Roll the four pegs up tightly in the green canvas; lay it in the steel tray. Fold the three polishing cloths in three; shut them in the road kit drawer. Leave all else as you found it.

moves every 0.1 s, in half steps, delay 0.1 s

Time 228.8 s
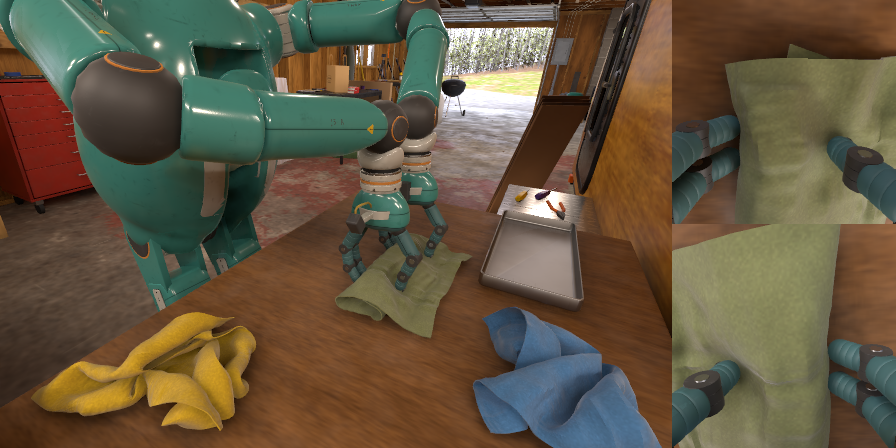C524 R520577375506600496415507552058t500462645i512537647m488537647e454511335 L536578404507600496585493448057t500537646i512464647m488464647e541477467

R503510498511500517500t500498500 L505510497509502515500
R502508499508500514500 L502508499508500514500m500498500
hold
R500504500501500502500 L500504500501500502500t500501500
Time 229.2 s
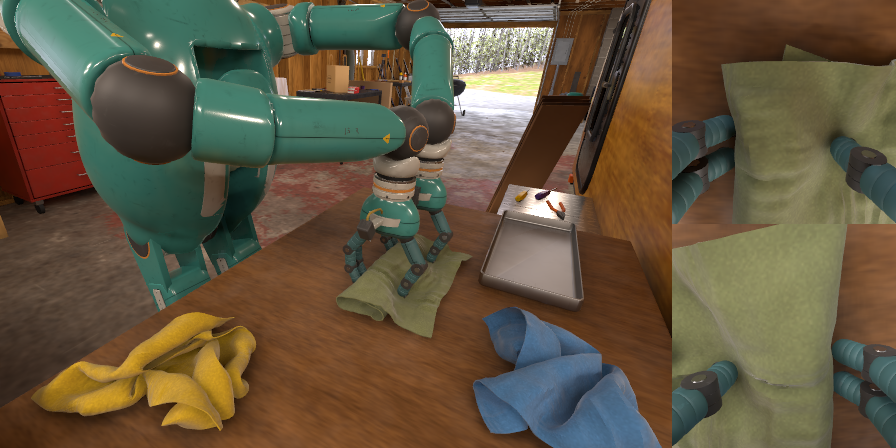C524 R520578374498600502415497552061t500461645i512539647m488539647e456511338 L537579403498600502585503448060t500539645i512462647m488461647e541481465

hold
hold
Rt500501501i500498500m500498500 Lt500499500i500502500m500502500
Rt500510500i500490500m500490500 Lt500490500i500510500m500510500
Rt500503500i500498500m500498500 Lt500497500i500502500m500502500
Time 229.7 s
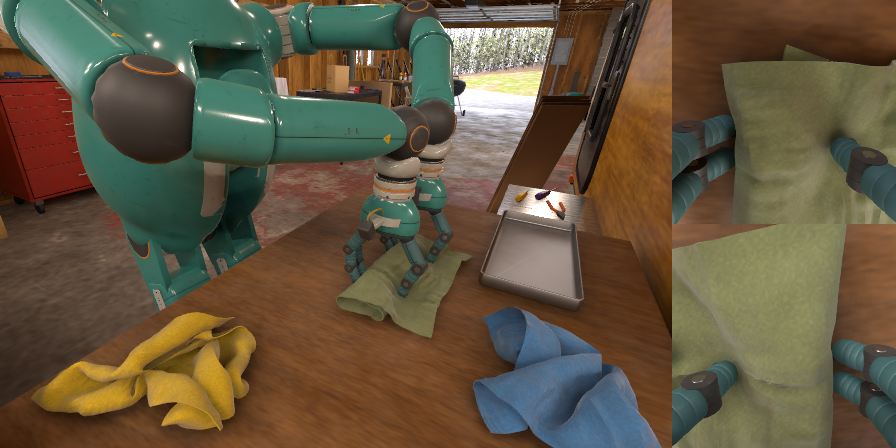C524 R520578375497600502415497552061t500461645i512539647m488539647e457511338 L537579403498600502585503448061t500539645i512462647m488461647e541482465

Rt500504499i500497499m500497499 Lt500496500i500502500m500503500
Rt500504499i500497499m500497499 Lt500496499i500502499m500503499
Lt500496500
Rt500504500i500498500
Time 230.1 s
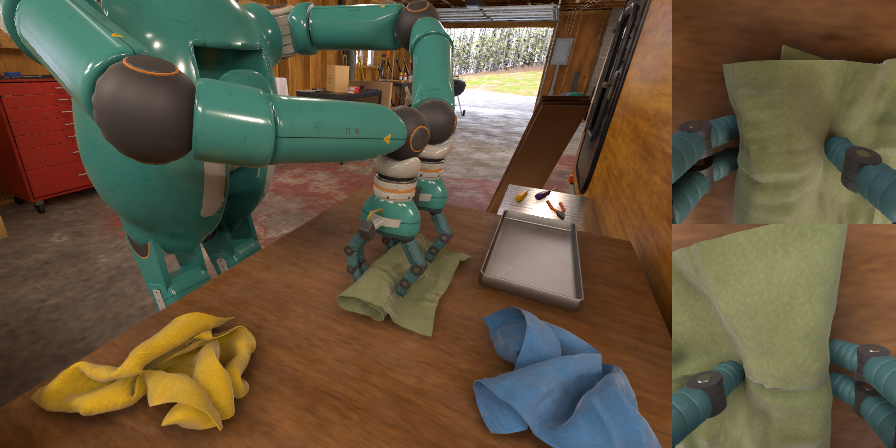C524 R521578374498600502415497552052t500465645i512534646m488534646e457511338 L537579403498600502585503448052t500535645i512466647m488466647e541482465

Li500502500
Ri500499500
Rt500503500i500498500m500498500 Lt500497500i500502500
hold
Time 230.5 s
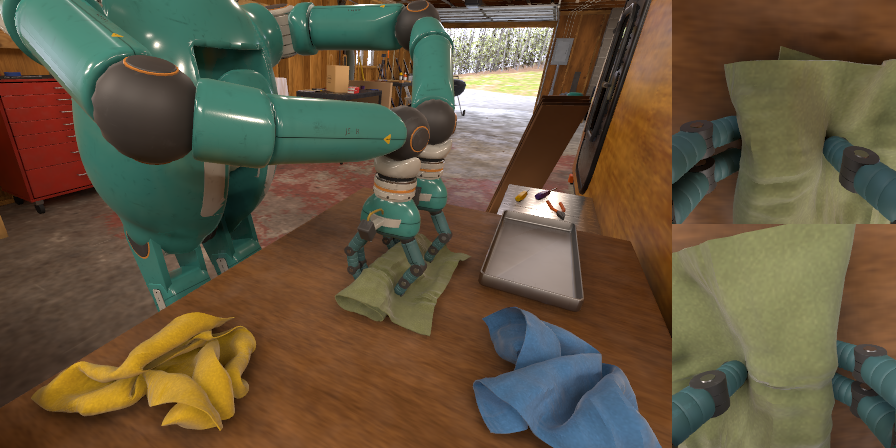C524 R521578374498600502415497552047t500468645i512532646m488531646e457511338 L537579403498600502585503448050t500534645i512467646m488467646e541482465

hold
R497502499t500503500i500498500 L498502501
R497500499 L498500501
R500498500500500500500 L498498501500500500500
R500496500t500503500i500498500m500498500 L498494501t500497500i500502500m500502500
R500492500499500498500 L501492502499500498500i500503500
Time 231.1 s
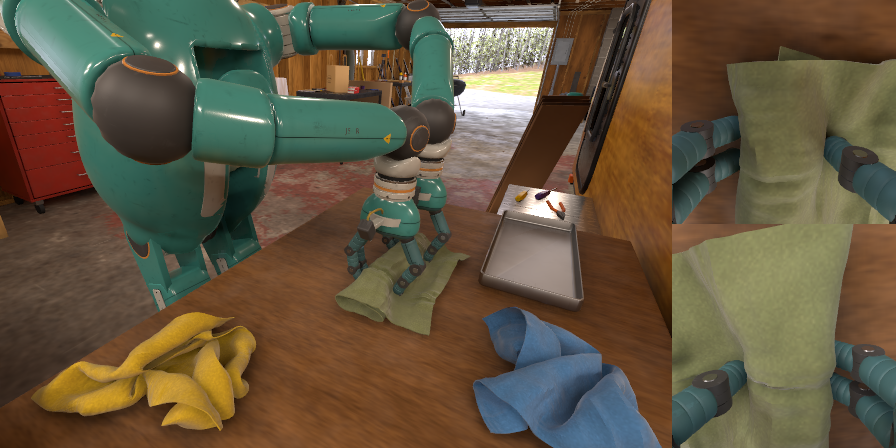C524 R520578374497600502415497552045t500469645i512531646m488531646e456511338 L537579403498600502585503448049t500533645i512468646m488467646e541481465

R500490500 L500492500t500497499m500502500
R500492500499500498500t500503500i500498500m500498500 L500492500499500498500t500497499m500503500
R500492500i500498500m500498500 L500492500
R502492499499500498500t500503500i500497500m500498500 L500492500t500497500i500503500
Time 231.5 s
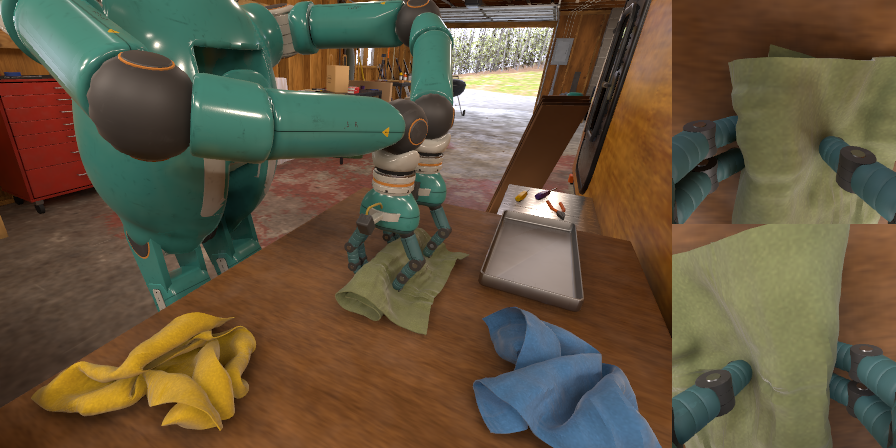C524 R520576374499600501415498552041t500471645i512530646m488529646e456510337 L537577403499600501585501448045t500531645i512469647m488469646e541480466

R502494499m500498500 L502494499499500498500m500502500
R500496500t500502500i500497500m500497500 L502496499t500498500i500502500m500502500
R500496500t500502500i500497500 L500496500t500497500i500504500m500504500
Rt500502500m500497500 Lt500496500i500505500m500504500
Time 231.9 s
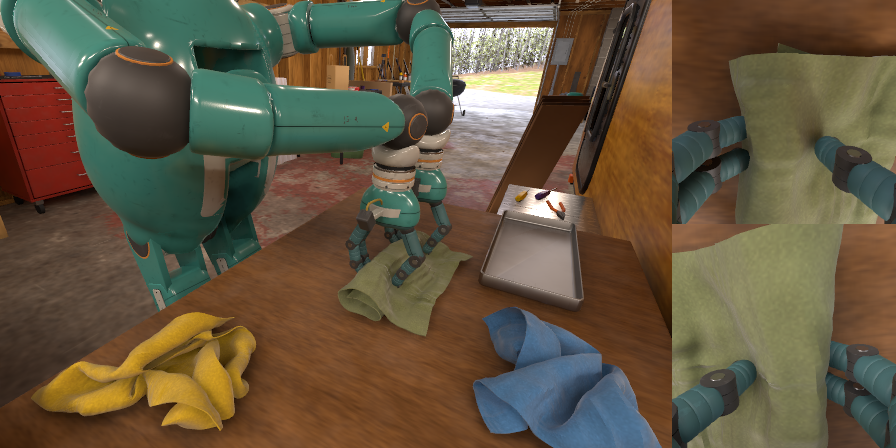C524 R521574374499600500415499552037t500473645i512528647m488527646e456510337 L537576403500600500585500448040t500529645i512471647m488471646e541478466

Rt500502500i500497500 Li500505500m500504500
Rt500502500m500498500 Lt500496500i500505500m500504500
R500500500t500502500i500497500m500498500 L500500500i500505500m500504500
Rt500502500m500498500 Lt500497501m500504500
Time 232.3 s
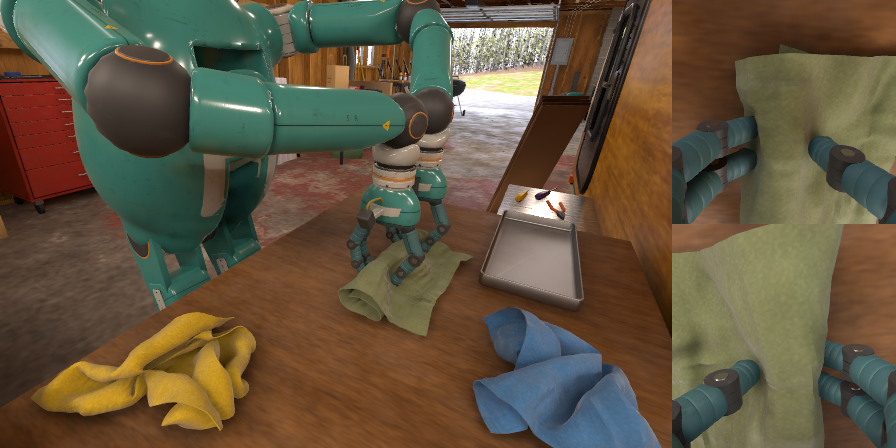C524 R521574374499600501415499552032t500476645i512525647m488525646e456509337 L537575403500600500585500448032t500524645i512476647m488475646e541478466

Rt500502500i500497500m500497500 Lt500499500i500501500m500501500
Rt500502500 Lt500497499i500503499m500502499
Rt500502499i500497499m500497500 Lt500497499
Rt500502499i500497499 Lm500502500
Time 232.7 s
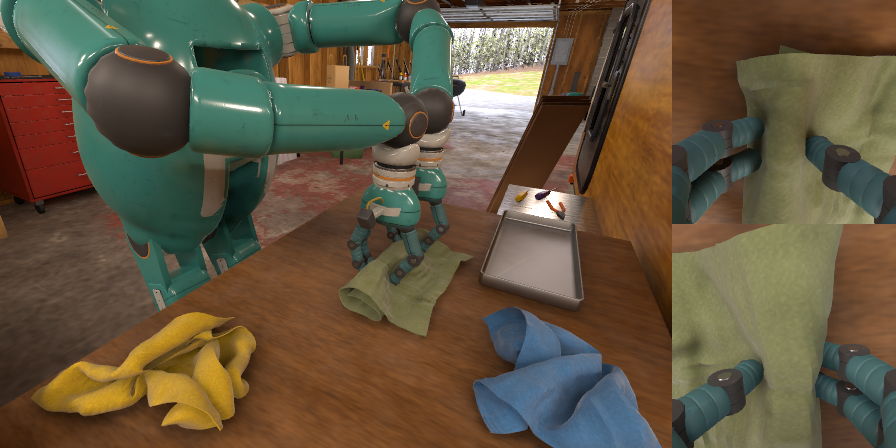C524 R521574374499600501415499552027t500478645i512523647m488522646e456509336 L537575403500600500585500448025t500521645i512480646m488478646e541478466

Rt500502500
hold
Rt500501500 Lm500501500
Rt500497500i500502500m500502500 Lt500503500i500498500m500498500
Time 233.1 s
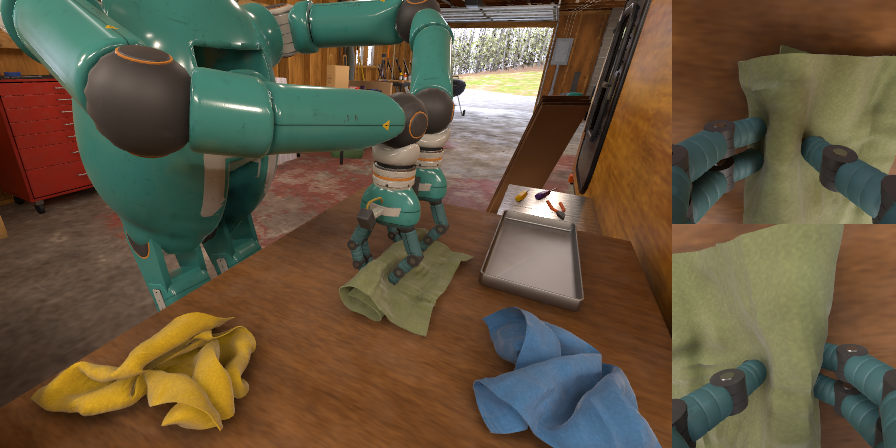C524 R521574374499600501415499552024t500480645i512521646m488521646e456509336 L537575403500600500585500448022t500520644i512481646m488479646e541478466

Rt500489501i500509501m500509501 Lt500511501i500490501m500491501
R500500500t500483501i500515501m500515501 L500500500t500517501i500483501m500485501
Rt500485500i500513500m500514500 Lt500515501i500485500m500486500
Rt500491500 Li500490500
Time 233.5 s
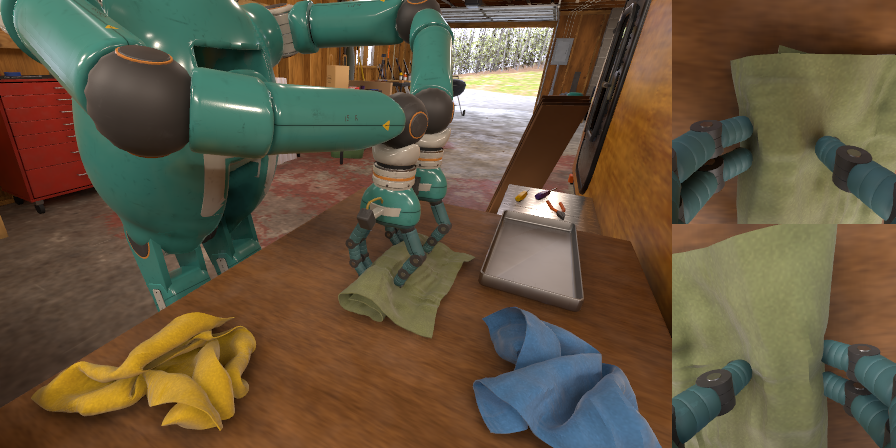C524 R521574374499600501415499552041t500471646i512529647m488528647e456509336 L537575403500600500585500448040t500529645i512473647m488472647e541478466

hold
Ri500502500 L500500500501500502500
R500498500501500502500 Lt500501500
L498500501
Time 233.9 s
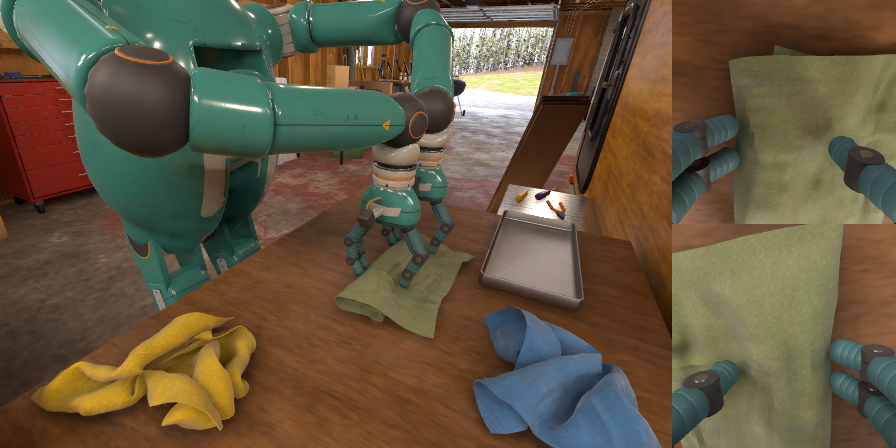C524 R521574374499600501415499552058t500462646i512537647m488537647e456509336 L537575403499600501585501448058t500538646i512463647m488463646e541478466

hold
L500498500501500502500
hold
R498500501501500502500
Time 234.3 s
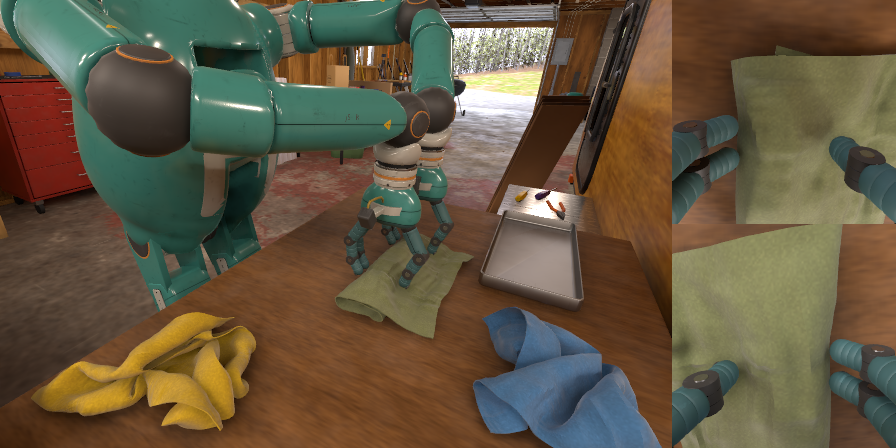C524 R521574374499600501415498552059t500462646i512537647m488537647e456509337 L537575403499600501585502448058t500538646i512463647m488463646e541478466

Rt500498500i500502500m500502500 Lt500502500i500498500m500498500
R500506500 L500506500501500502500
R500512500501500502500 L500514500m500498500
R500518500 L500518500501500502500
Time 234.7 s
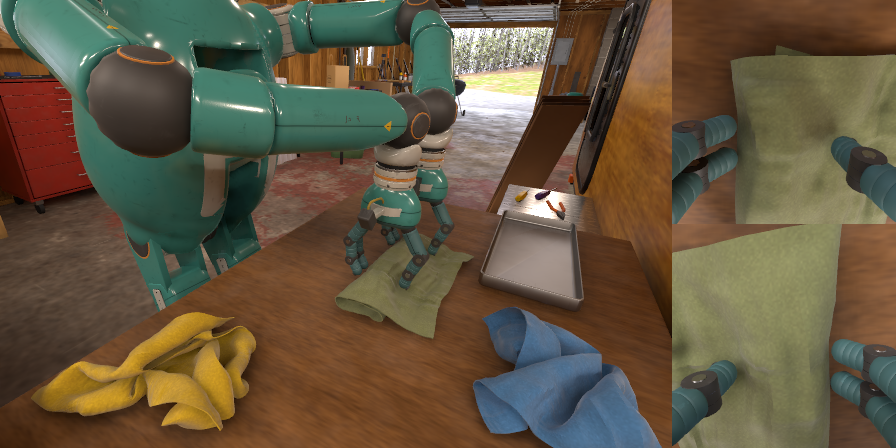C524 R520574374498600502415497552061t500460646i512539647m488539647e457509337 L537576403498600502585503448061t500540646i512462647m488462646e541479466

R500518500501500502500 L500516500
R500512500 L500512500
hold
hold
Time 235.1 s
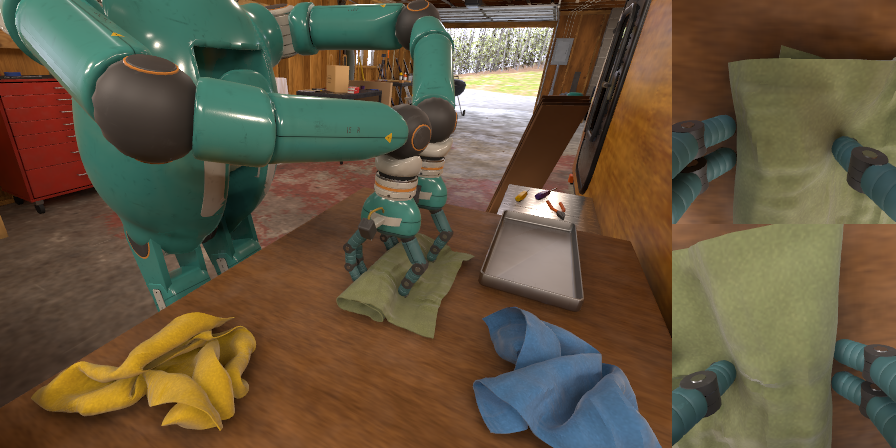C524 R520577374497600502415496552062t500460646i512539647m488539647e457511338 L537579403497600502585504448062t500540646i512461647m488461646e541481465

Rt500503500i500497500m500497500 Lt500497500i500503500m500502500
Rt500511500i500489500m500489500 Lt500489500i500511500m500511500
Rt500512500i500488500m500488500 Lt500488500i500512500m500512500
Rt500512500i500488500m500488500 Lt500488500i500512500m500512500
Rt500512500i500488500m500488500 Lt500494500i500513500m500512500
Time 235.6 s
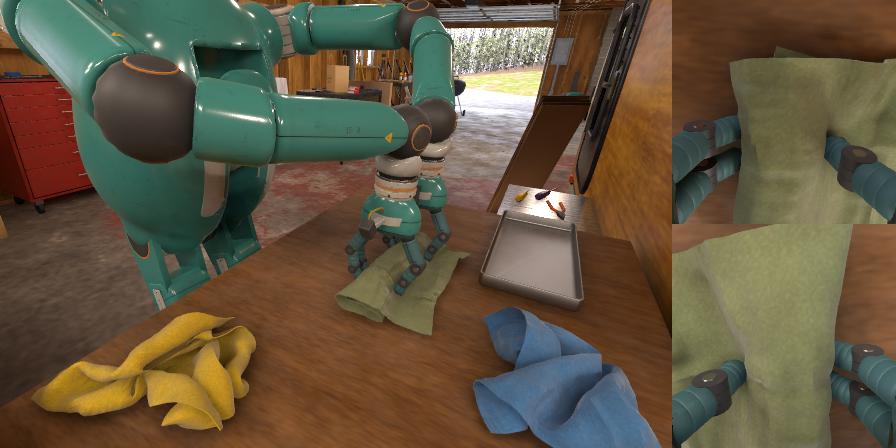C524 R520577374497600502415496552044t500468646i512530647m488530647e457511338 L537579403497600502585504448048t500533646i512469647m488468647e541481465

R500502500t500506498i500496499m500496499 Lt500496499i500503499m500502499
Rt500513496i500491497m500491497 Lt500489497i500507498m500507498
Rt500519494i500486496m500487496 Lt500483496i500511497m500511497
Lt500482495i500513496m500513497
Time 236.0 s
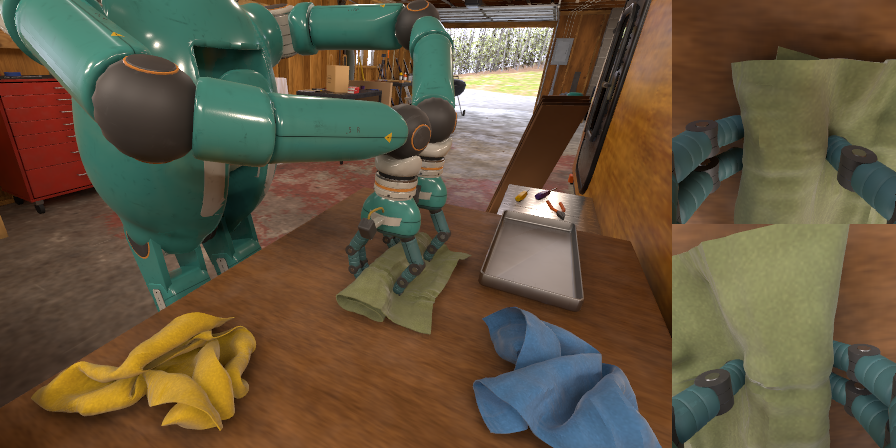C524 R520577374497600502415496552043t500469646i512529647m488529647e457511338 L537579403497600502585504448047t500533646i512469647m488469647e541481465

Rt500518495
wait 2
R500498500 L500498500
R500496500 L500496500
R500494500 L500492500
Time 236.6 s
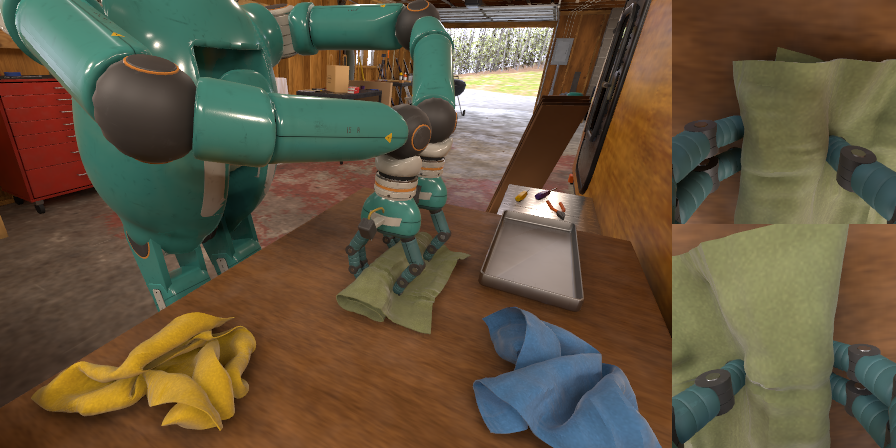C524 R520577374497600502415496552042t500469646i512529647m488529647e457511338 L537579403497600502585504448047t500533646i512469647m488469647e541481465

R500490500 L500490500
R500488500 L500488500i500514497
R500490500 L500490500
R500488500t500510497i500493498m500491498 L500488500t500490498i500509499m500508499
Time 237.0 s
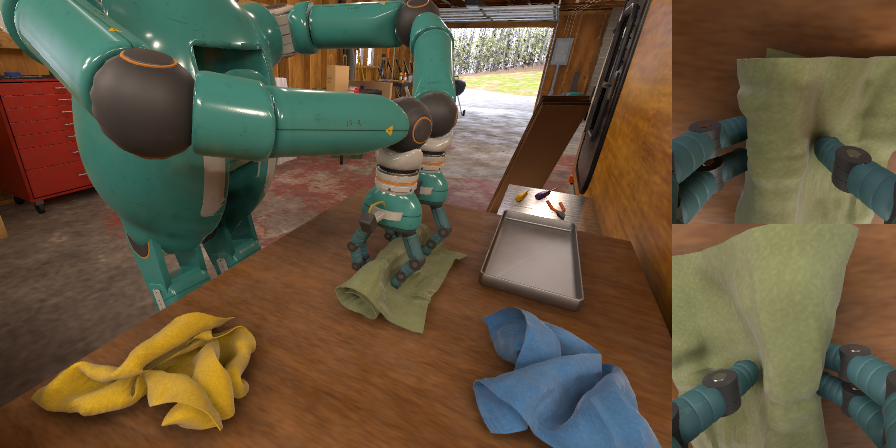C524 R520575374497600502415496552026t500479644i512521645m488523646e457510337 L537576403497600502585503448032t500524644i512475645m488475646e541480466

R500484500t500507499i500494499m500492499 L502482499t500493499i500507499m500507499
R500482500i500494499m500494499 L500482500t500494499i500506499m500506499
R500488500t500504500m500495500 L500486500t500494499i500506499m500505499
R500494500t500502500i500497500 L500494500t500495499i500505499m500505499
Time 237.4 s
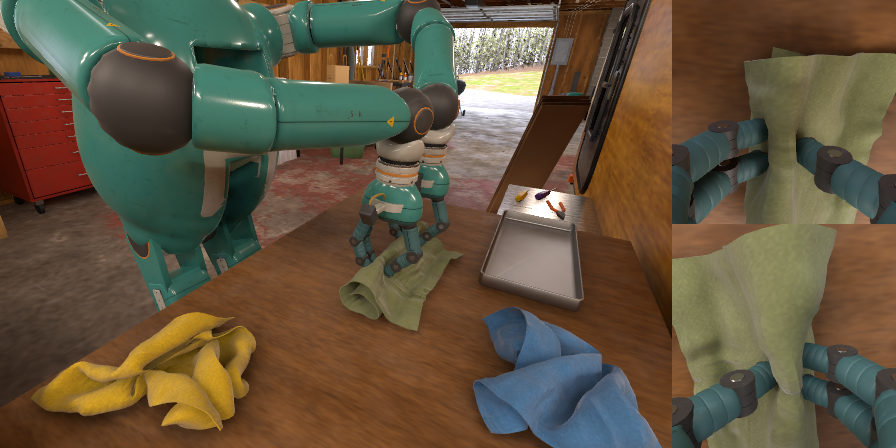C524 R520572374497600502415496552008t500489642i512514644m488514644e457509337 L537573403497600502585503448012t500514642i512485644m488484644e541478467

Rt500499501i500500501m500499501 Lt500497500i500504500m500503500
Rt500498502m500501501 Lt500500501i500501501m500501501
Rt500497502i500501501m500502501 Lt500503502i500499501m500499501
Rt500497502i500501501 Lt500503502i500498501m500499501
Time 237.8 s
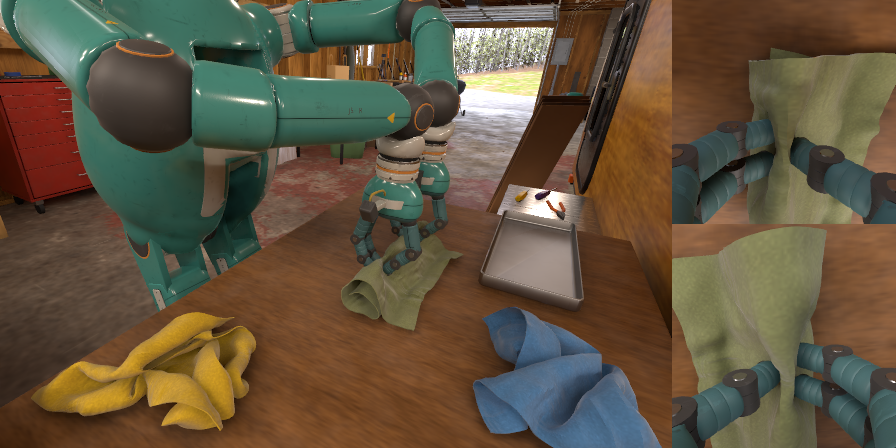C524 R520571374497600502415496552006t500489643i512512645m488512645e457508337 L537572403497600502585503448004t500510642i512489644m488488644e541477467

Ri500501501 Lt500503502i500498501m500498501
Rt500498501i500501501m500501501 Lt500503502
Li500498501m500498501
Rm500501501 Lt500502501
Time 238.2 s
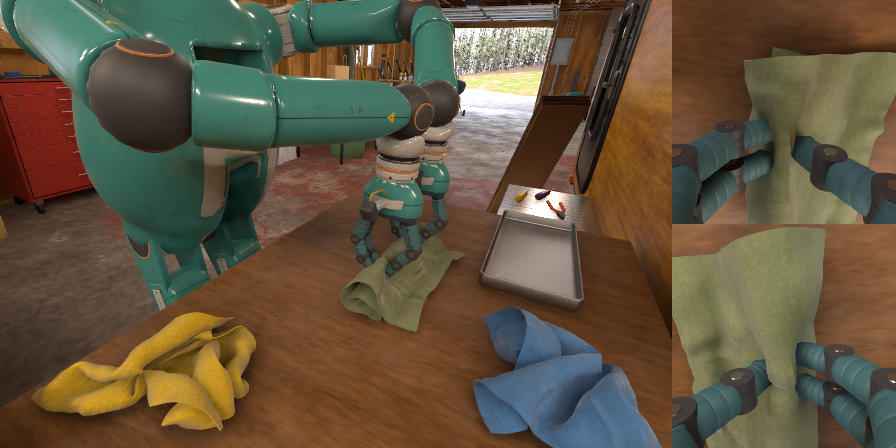C524 R520571374497600502415496552011t500486644i512514646m488514646e457508337 L537572403497600502585503448010t500513644i512487645m488486645e541477467

Li500499501
hold
L500500500501500502500
L498500501
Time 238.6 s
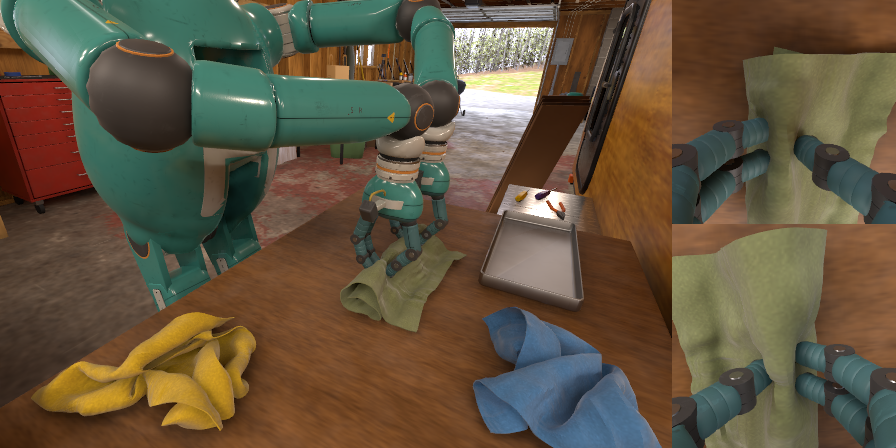C524 R520571374497600502415496552012t500485645i512514646m488515646e457508337 L537572403497600502585504448013t500515645i512486646m488485646e541477467

R498500501501500502500 L497500502501500502500
R497498502502500503500 L497500502502500503500t500501500
L497500502
R498500501501500502500 L497500502500500504500
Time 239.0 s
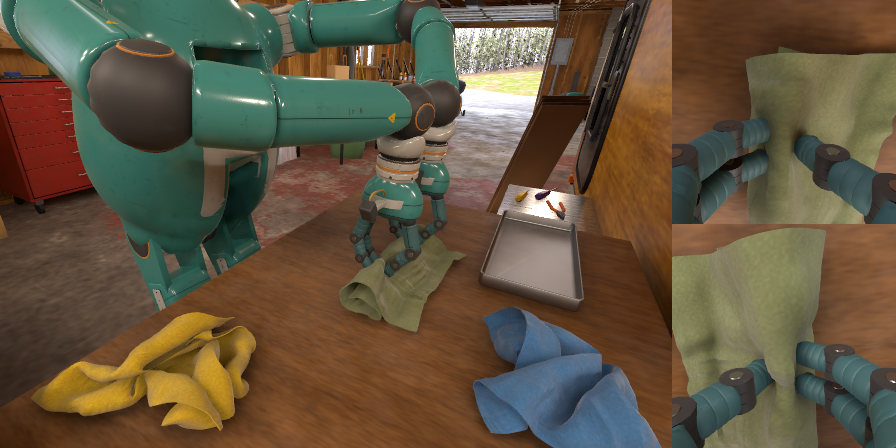C524 R520571375495600503415494552012t500485645i512514646m488515647e457508337 L537572403495600503585506448013t500516645i512486646m488485646e541478467

R497500502501500502500
R497500502501500502500t500499500 L498500501501500502500
Rt500496501i500503501m500503500 Lt500502501i500497501m500497501
Rt500490501i500510501m500510500 L498502501t500509501i500490501m500490501
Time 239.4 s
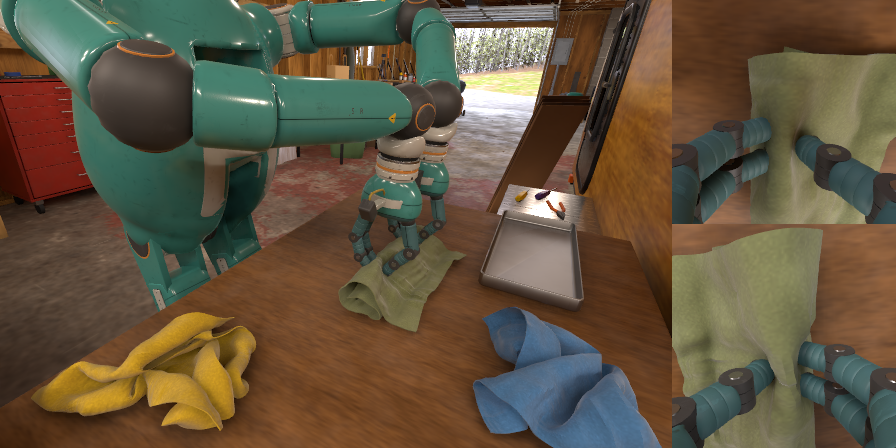C524 R519571375494600504415493552013t500485645i512514646m488515647e457508337 L536572404493600504585508448014t500516645i512486646m488485646e541478467

R498502501t500484500i500516500m500516500 Lt500515500i500484500m500485500
Rt500485500i500515500m500514500 L498502501t500515500i500485500m500486500
R498504501m500509500 L498504501
R499504498
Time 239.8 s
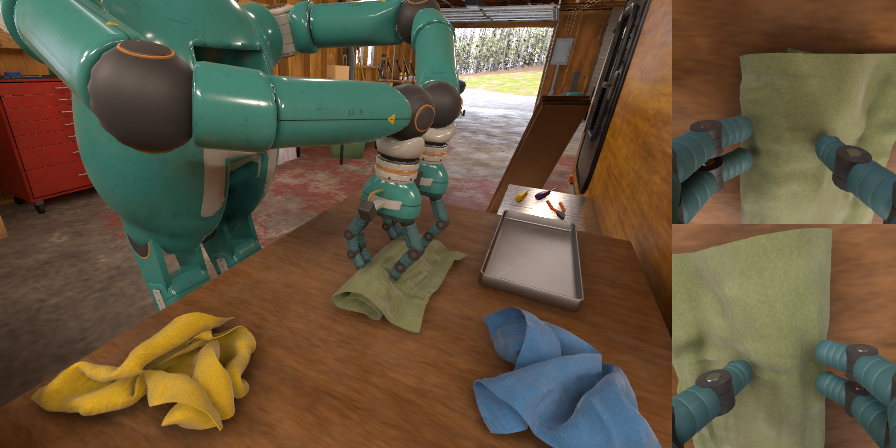C524 R519571375494600504415493552044t500469645i512529647m488529647e457508337 L536572404493600504585508448043t500531646i512471647m488471646e541478467

R500506500m500502500 L500506500
R500506500 L500506500
R498506501 L500506500
R498506501t500499500i500502500m500502500 L500504500t500501500i500498500m500498500
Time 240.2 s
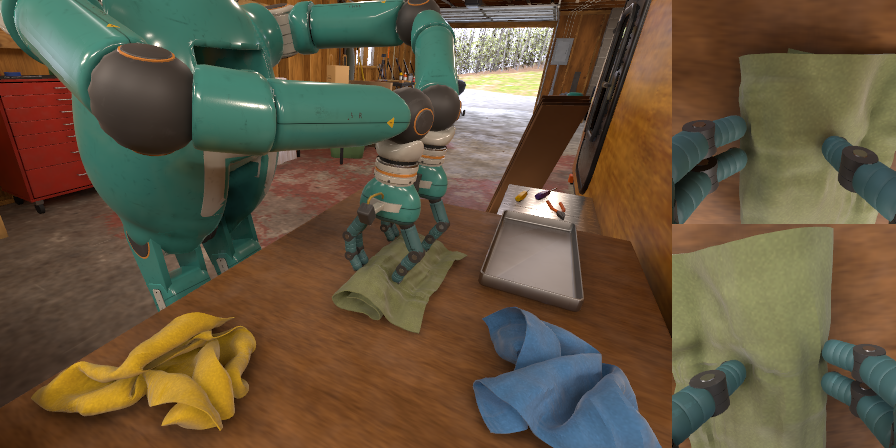C524 R519572375494600504415493552049t500467645i512532647m488532647e457509337 L536574404493600504585508448048t500533646i512468647m488468646e541479467

R500506500t500493500i500507500m500507500 L500506500499500498500t500507500i500493500m500492500
R502506499499500498500i500507500 L500508500498500497500m500493500
R502508499497498495500 L502508499497500495500
R502510499496498493500 L503508498497500495500
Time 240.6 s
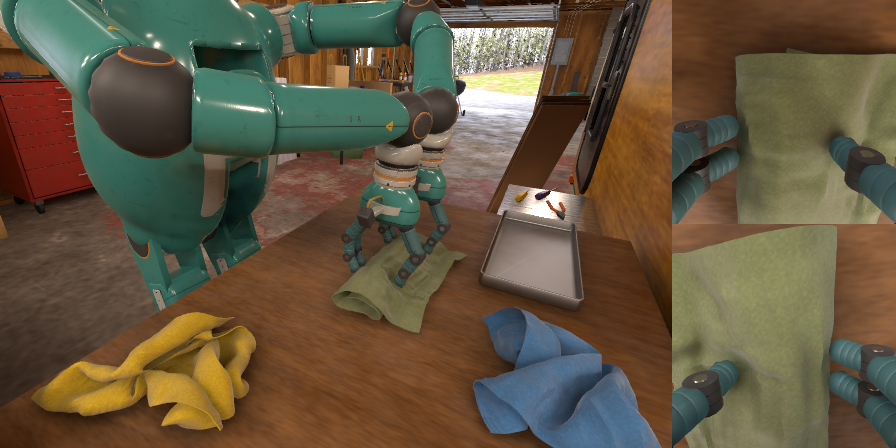C524 R519573375495600503415494552060t500461645i512538647m488538647e457510337 L536575404495600503585506448060t500539646i512462647m488462647e541479467

R503510498496500493500 L502508496497500495500
R503508498497500495500 L502510499496500493500
R503508498498500497500 L502510499
R502510499500500500500 L503510498500500500500
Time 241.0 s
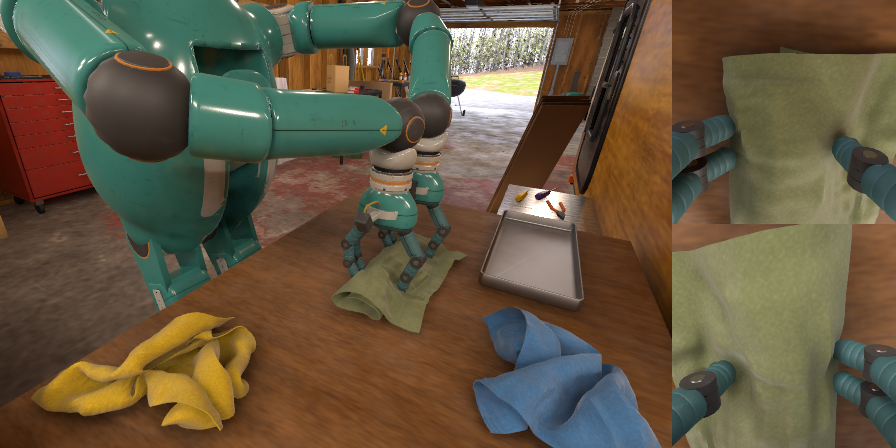C524 R520576375499600500414499551062t500460645i512539647m488539647e456510337 L536577404499600500585501448062t500540646i512461647m488461646e541480467

R502510499 L502510499502500503500
R502510499501500502500 L500510500t500499500
R502508499501500502500 L500510500501500502500
R500508500501500502500 L500508500
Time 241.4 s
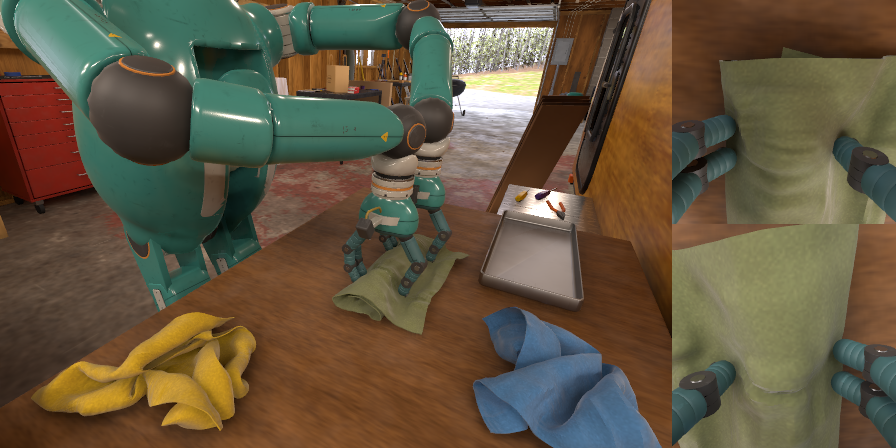C524 R520578374499600501414498551062t500460645i512539647m488539647e456511337 L537579403498600501585502448062t500540646i512461647m488461646e541481466

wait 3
L501504502
Rt500501500
R500502500502500503500t500497500i500503500m500503500 L500504500502500503500t500503500i500497500m500497500
R500500500506500510500 L501502502506500510500t500504500
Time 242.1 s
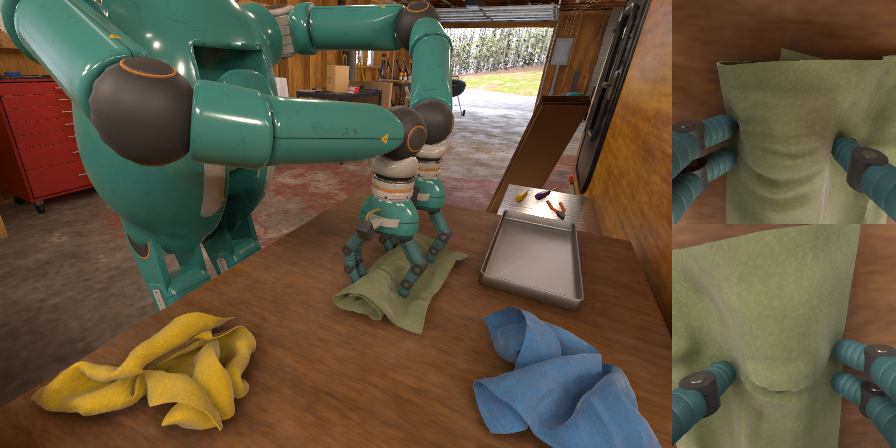C524 R520578374499600501414498552062t500460645i512539647m488539647e456512337 L537579403498600501585502448061t500540645i512461647m488461646e541482466

R502496499511500517500t500496501i500503500 L503498501511500517500t500505500
R502496499513500520500i500501500 L503496501513500520500
R502496499512500519500t500494501i500504500m500504500 L502498499513500520500t500507500i500496499m500496500
R502500499t500486500i500510500m500510500 L502500499t500515500i500490500m500490500
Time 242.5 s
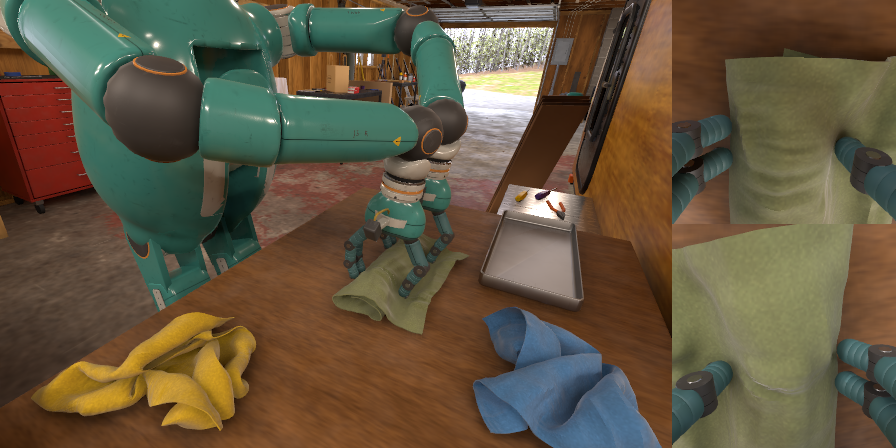C524 R520577374489599507415487551067t500457646i512542647m488541647e459511340 L537578403488599506585513449066t500542645i512459647m488459646e540484464

Rt500485499i500509500 Lt500516500
R502504499t500485499 L503504501t500516500
R503506498t500489499 L504506500t500512500
R504506495 L506506499
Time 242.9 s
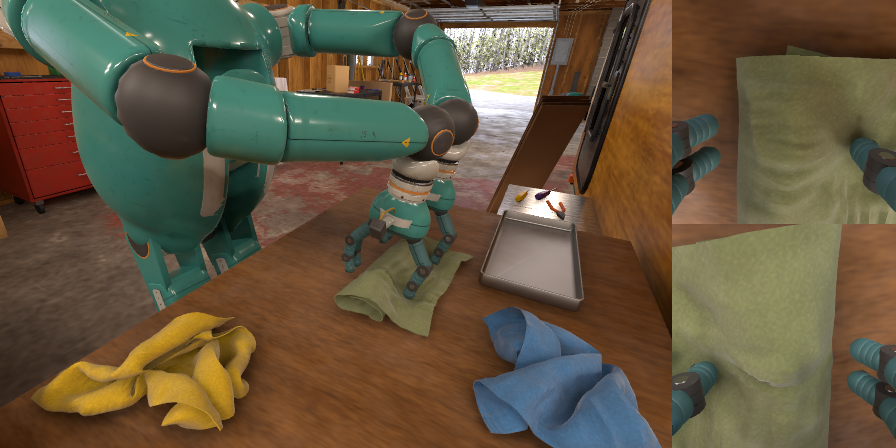C524 R520576375485598510416482551087t500446645i512551647m488550647e460511341 L536577403484598509584519449087t500553645i512450647m488450647e540486463

R504506495t500492499i500504500m500504500 L506506499502500499500t500509499i500496500m500496500
R504506495498500501500t500490499i500506500m500507500 L506506499t500511498i500493499m500493500
R505506497m500506500 L506506499501500502500m500494500
R505506497 L506506499501500502500t500506499i500496500
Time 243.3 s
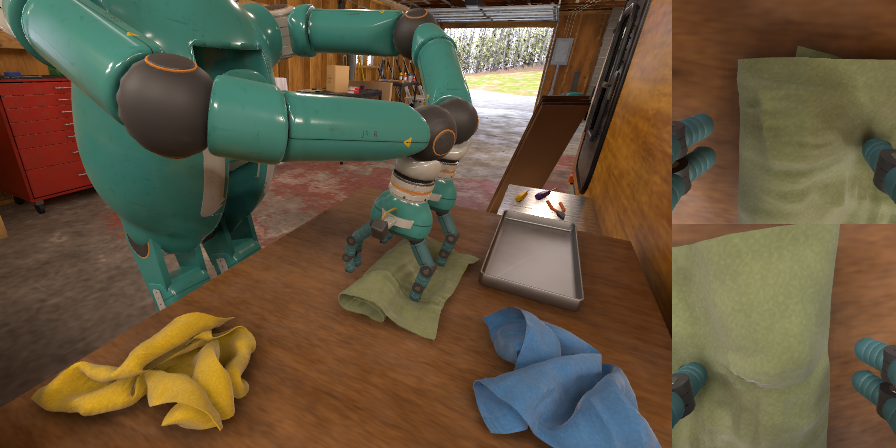C524 R521576374486599509416483551098t500440645i512554647m488554647e460511341 L537577403485599509584517449099t500562645i512446647m488446647e540485463

R505504497501500502500 L506504499t500502500
R505504497t500498500i500501500 L506504499501500502500t500500501
R505506497t500499500 L505504497t500499501
R503506498500500500500t500501500 Lt500498501
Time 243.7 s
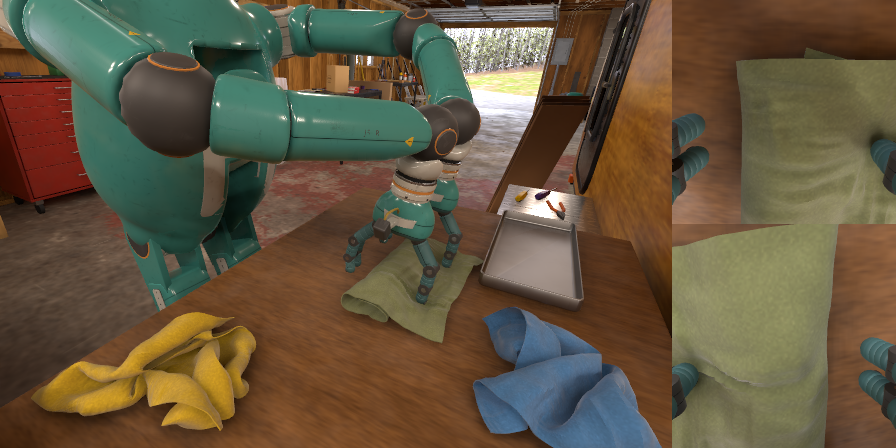C524 R522576374486599508416484551105t500435644i512557647m488557647e461511342 L538577402486599509584517449105t500565644i512442647m488443647e540486463

Rt500502501 L502506499501500502500t500498500
Rt500503501 Lt500497500
R499504498502500503500t500503501 Lt500497500
Rt500504501 Lt500497501
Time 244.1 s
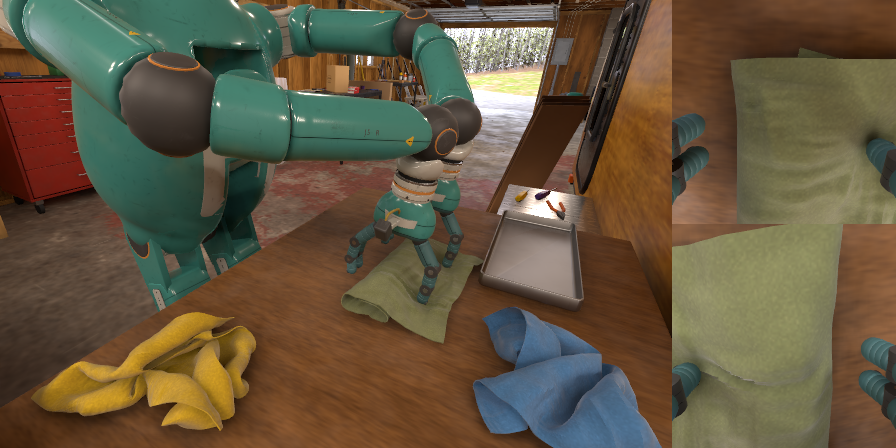C524 R522576373487599508415485551103t500437645i512557647m488557647e461510342 L539577402486599508584516449103t500562645i512442647m488443647e540486463

R498504501501500502500t500503501 L499504503501500502500m500501500
R498500501498500497500t500506501i500497500m500497500 L498500504498500497500t500494501i500503500m500503500
R497496502495500492500t500504501i500500499m500499500 L497496502495500492500t500496501i500501500m500501500
R498490501492500486500t500506500i500497500m500497500 L498490501492500486500t500495501i500503501m500503501
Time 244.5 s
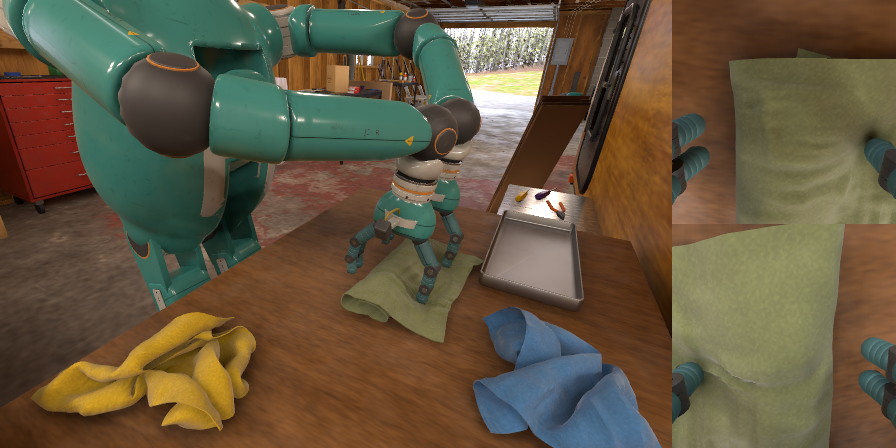C524 R522576373488599507415486551100t500440646i512557647m488557647e460511341 L539578402488599507584514448100t500560645i512442647m488444647e540485463

R498486501489500483500t500503500i500497500m500496500 L498486501489500483500t500497500i500504500m500504500
R495488503489500483500t500506500i500495500m500495500 L497486502489500483500t500495500i500504500m500505500
R494490501491500485500t500502500i500495500m500495500 L495490503491500485500t500497500i500503500
R493494504492500486500t500502500i500495500m500496500 L495492503492500486500t500498500i500504500m500504500e499472506
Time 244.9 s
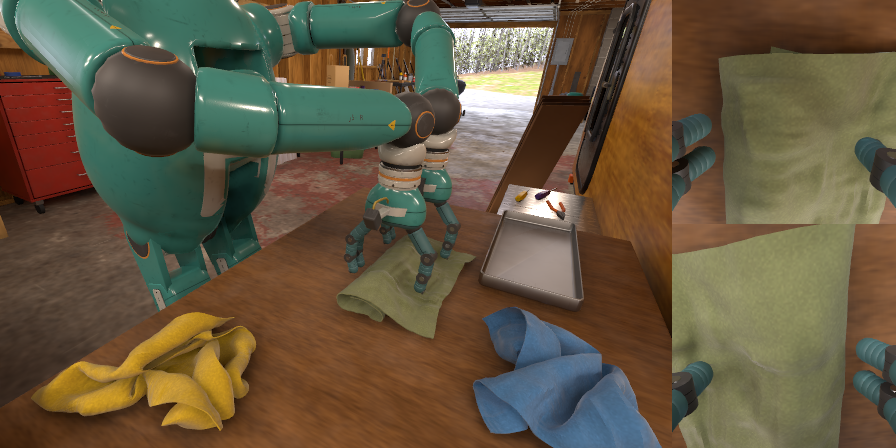C524 R522574373499600500414499552092t500445646i512554647m488553647e457509337 L539575402498600501585502448092t500555646i512446647m488447647e541479467

R493496504494500490500t500506500i500493500m500493500 L493494504494500490500t500494500i500508500m500507500
R493498504497500495500t500510500i500489500m500489500 L493498504496500493500t500490500i500511500m500512500
R495502503499500498500t500510500i500495500m500495500 L493504504t500490500i500511500m500505500
R497506502t500508500i500495500m500495500 L497504502t500493500i500504500m500505500
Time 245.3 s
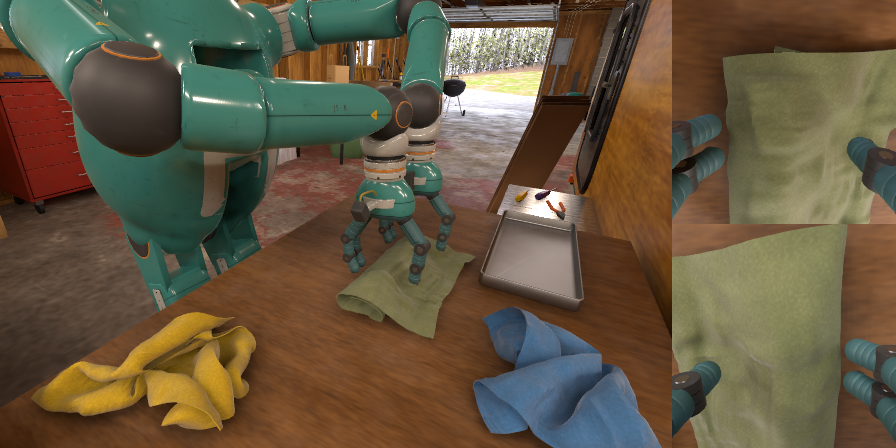C524 R521572374508600495415510551076t500452646i512545647m488545647e455509335 L537573403508600495585490448077t500548646i512454647m488455647e541474468

R497506502t500498500 L497504502t500503500m500501500
Rt500507499i500489499m500489499 Lt500498499i500506499m500508499
Rt500503499i500498500m500498500 Li500503500m500503500
Rt500515498i500490499m500490499 L500502500t500490499i500506499m500506499
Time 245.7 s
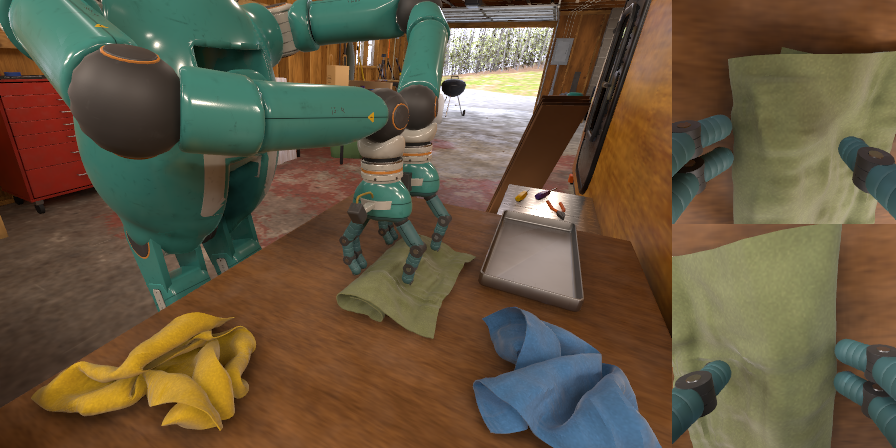C524 R520573375509599494415510551064t500457646i512539646m488539646e454509335 L537574403508600495585490448067t500544646i512460647m488460646e541474468

Rt500499500i500503500m500503500 Lt500480497i500514498m500513498
Lt500500501i500499500m500498500
Rt500494501 Lt500506501
Li500492501
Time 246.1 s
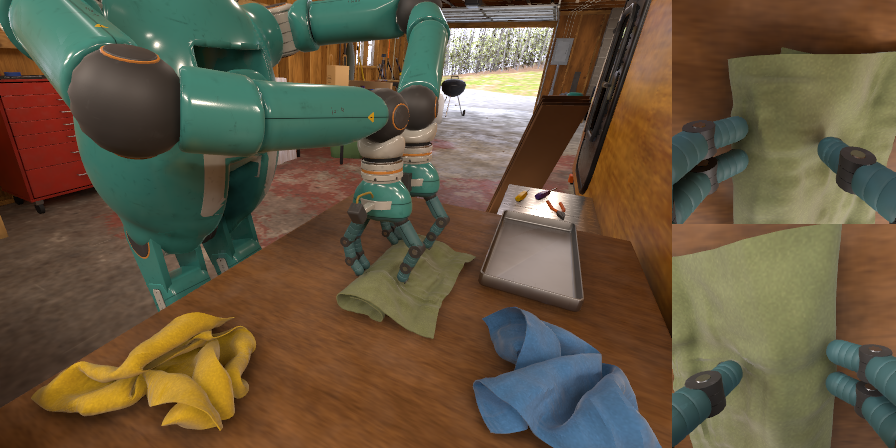C524 R520573374508599494415510551057t500463645i512536646m488536646e454509335 L537574403508600495585490448044t500530644i512469646m488469645e541474468

R500502500t500501500i500500501m500500501 L500502500t500503500i500497500m500498500
R500506500t500501500m500499500 L500506500
R500510500i500499500m500499500 L500510500
R500512500501500502500 L500512500501500502500
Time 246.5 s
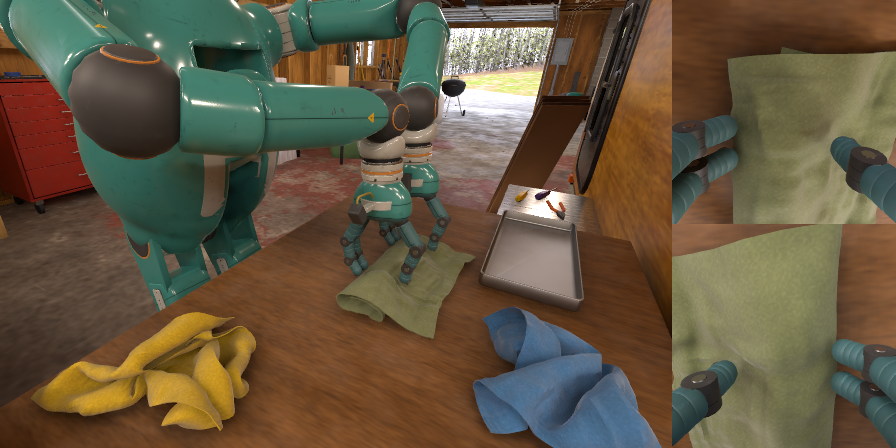C524 R520573374508599494415510551060t500461645i512538647m488538647e454509335 L537575403508600495585490448060t500539645i512462646m488462646e541475468

R500514500 L500514500
R500514500501500502500 L500514500502500503500
R500512500502500503500t500501500i500499500m500499500 L500512500502500503500t500498500i500501500m500501500
R500510500503500505500 L502510499503500505500t500495499i500504500m500504500
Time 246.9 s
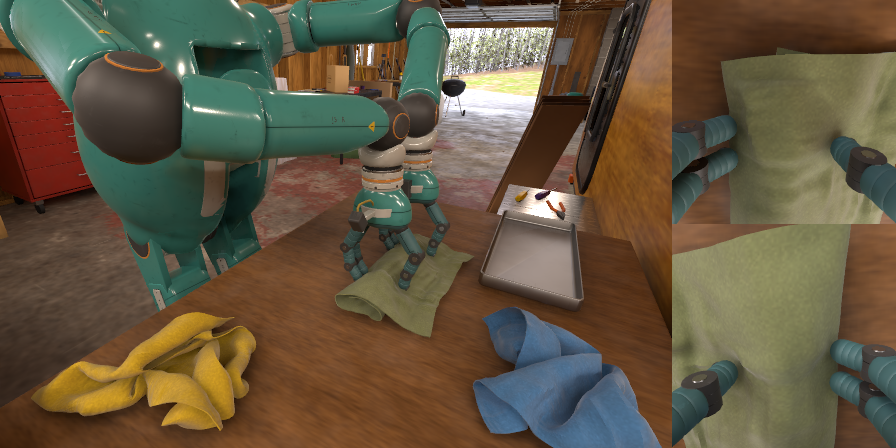C524 R520576374508600495415509551059t500461645i512537646m488538646e454511335 L537577403507600495585491448060t500539645i512462646m488462646e541477467

R500510500504500507500 L502510499504500507500t500491499i500507500m500506500
R502508499505500508500 L501512502505500508500
R502506499505500508500 L500510500505500508500
R500506500504500507500 L500508500504500507500t500497500i500503500m500503500
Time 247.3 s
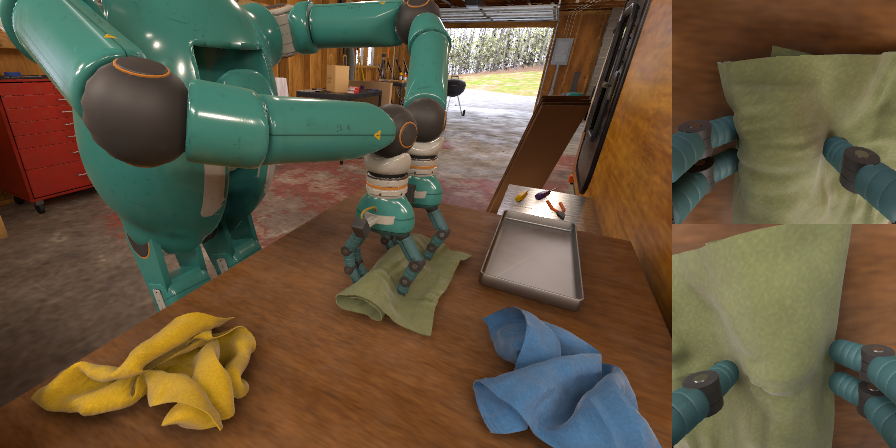C524 R520578374502600498414503552058t500462646i512537646m488537646e455512337 L537579403502600498585498448049t500533645i512467646m488467646e541480466

R500504500503500505500 L498508501503500505500t500498500i500502500m500502500
R500504500 Lt500499500
Li500501500m500501500
Lt500499500
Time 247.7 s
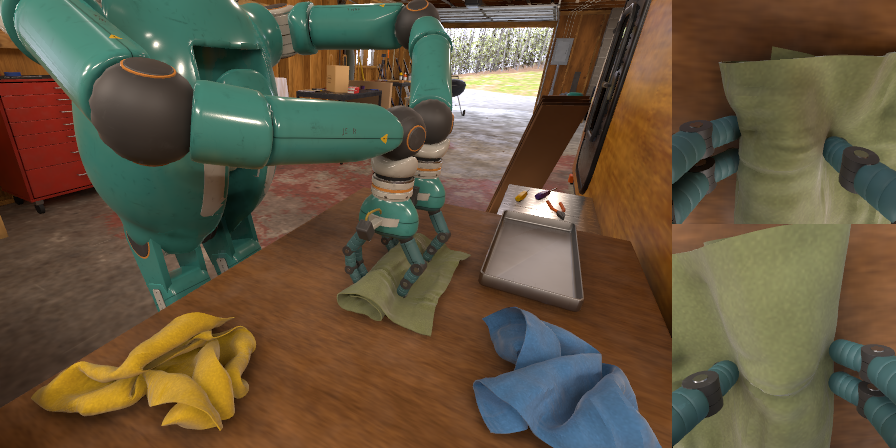C524 R520578374499600500414499552058t500462645i512537646m488537646e456512338 L537579403498600500586502448049t500533645i512467646m488467646e541481466

Lt500500501
R498504501500500500500t500498500i500502500m500502500 L501504502499500498500i500501500
R498500501497500495500 L499502503497500492500t500502501i500499500m500498501
R497496502493500488500t500497500 L498498504494500487500t500505500i500496500m500495500
R495492503491500485500e488490484 L498494504489500483500t500506500i500495500m500494500
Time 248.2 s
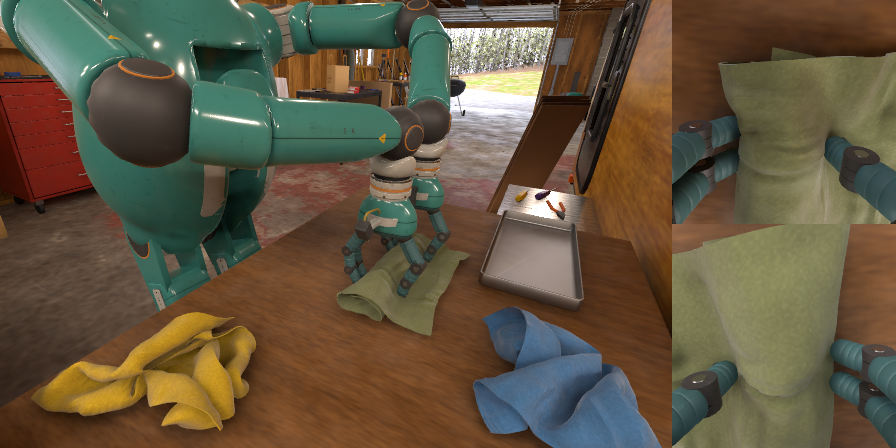C524 R520578375501600499414501552060t500461645i512538646m488538646e455512337 L537579403501600499586499448051t500534645i512466646m488467646e541480466

R494490501489502483500t500499500 L498492504488502481500i500495500
R497490502488502481500t500501500 L496490505488502481500i500496500
R495492503488500481500 L497490502488500481500
R495492503488498481500 L495492503488500481500i500499500
